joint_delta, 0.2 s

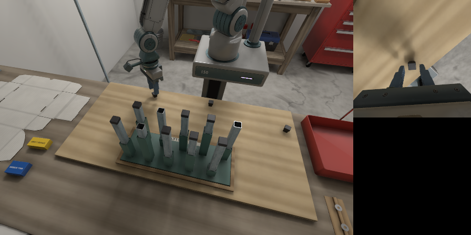R joints 40 29 -5 127 6 25 -8, 344 -271 61, 0 1 -100, -65 -76 0, 36. Torso joints 571. Base. Camera 873 -30 559, -61 -16 -77, -24 97 -1

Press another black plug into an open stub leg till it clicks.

R496524499500498478500500 B500500500
